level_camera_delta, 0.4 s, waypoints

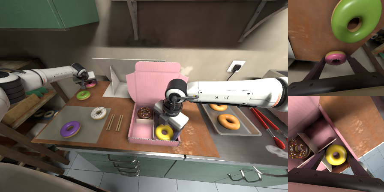R 100 447 232, 0 100 0, 65 0 -76, 93. L -444 452 654, -27 76 58, -90 1 -43, 88. Base. Head 16 42. Camera 482, 0 67 74, 100 0 0

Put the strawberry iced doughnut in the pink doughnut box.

R514429498503513500500 L505468489499500499498 B500500500 E500500
